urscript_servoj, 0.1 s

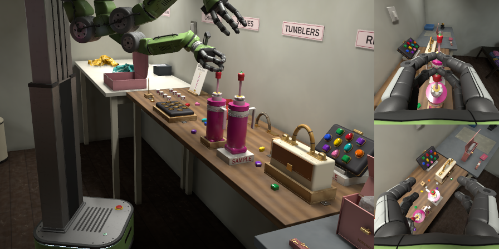R joints 11 20 73 39 141 105 -116, 711 -346 495, 67 -24 -71, -34 -94 0, 82, tips 19 -49 147, 18 49 147, -18 49 147, -18 -49 147. L joints -24 9 44 50 60 -47 53, 661 -199 337, 56 -78 -27, -81 -58 -1, 0, tips 18 6 146, 18 -7 146, -18 -6 146, -18 8 146. Torso joints 828. Base. Camera 680 -1713 593, -9 94 -32, 99 10 3
servoj([0.1871, 0.3414, 1.2684, 0.6770, 2.4530, 1.8271, -2.0230]) # right
rq_move(89) # right
set_thumb([0.019, -0.049, 0.147]) # right
set_index([0.018, 0.049, 0.147]) # right
set_middle([-0.018, 0.049, 0.147]) # right
set_ring([-0.018, -0.049, 0.147]) # right
servoj([-0.4248, 0.1530, 0.7659, 0.8643, 1.0472, -0.8280, 0.9337]) # left
rq_move(255) # left
set_thumb([0.018, 0.006, 0.146]) # left
set_index([0.018, -0.007, 0.146]) # left
set_middle([-0.018, -0.006, 0.146]) # left
set_ring([-0.018, 0.008, 0.146]) # left
set_torso([0.828])
set_base([0.000, 0.000, 0.0000])

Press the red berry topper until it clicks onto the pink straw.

servoj([0.1874, 0.3538, 1.2606, 0.6694, 2.4545, 1.8244, -2.0217]) # right
set_thumb([0.019, -0.050, 0.147]) # right
set_ring([-0.018, -0.050, 0.147]) # right
servoj([-0.4267, 0.1460, 0.7855, 0.8509, 1.0141, -0.8637, 0.9784]) # left
set_thumb([0.018, 0.003, 0.144]) # left
set_index([0.018, -0.003, 0.145]) # left
set_middle([-0.018, -0.001, 0.145]) # left
set_ring([-0.018, 0.001, 0.145]) # left
set_torso([0.826])
set_base([0.000, 0.000, 0.0002])
